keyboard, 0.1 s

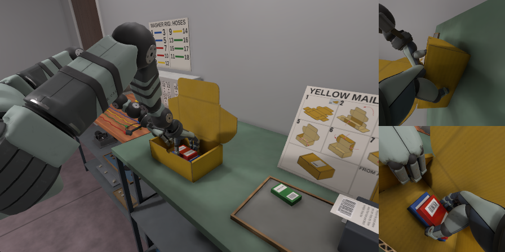R -43 429 711, 0 100 0, 73 0 69, 64, tips 12 1 104, 18 77 105, 3 77 105, -10 77 102. L -121 439 797, 44 88 14, -65 21 73, 3, tips 10 -34 102, 17 -49 105, 3 -50 105, -11 -52 102. Base. Camera 1317, -3 41 91, 100 6 0

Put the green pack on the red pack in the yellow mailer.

R> d1 r16 s1 L> x3
